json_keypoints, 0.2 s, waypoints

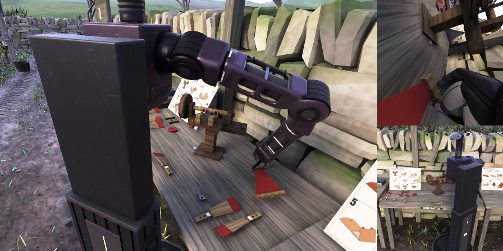R 373 -387 68, 37 -39 -84, 79 61 7, 13, tips 14 25 104, 20 51 105, 5 50 104, -8 33 49, -18 33 44. Base. Camera -440 -386 617, 82 36 -44, 42 -91 3
{"arm": {"points": [328.7, -340.3, 169.8, 360.3, -396.8, 67.4, 386.1, -376.9, 69.6], "thumb": [13.7, 24.9, 104.3], "index": [20.3, 50.5, 105.2], "middle": [5.1, 49.6, 104.4], "ring": [-8.0, 33.5, 49.3], "little": [-17.8, 33.3, 44.4]}, "base": [0.0, 0.0, 0.000]}

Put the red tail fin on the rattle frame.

{"arm": {"points": [329.9, -325.2, 171.4, 355.9, -382.8, 68.9, 373.7, -373.8, 70.3], "thumb": [14.6, 47.5, 95.4], "index": [18.2, 39.5, 101.2], "middle": [4.6, 40.3, 100.1], "ring": [-8.1, 34.5, 48.2], "little": [-17.7, 33.8, 43.4]}, "base": [0.1, 0.0, 0.000]}
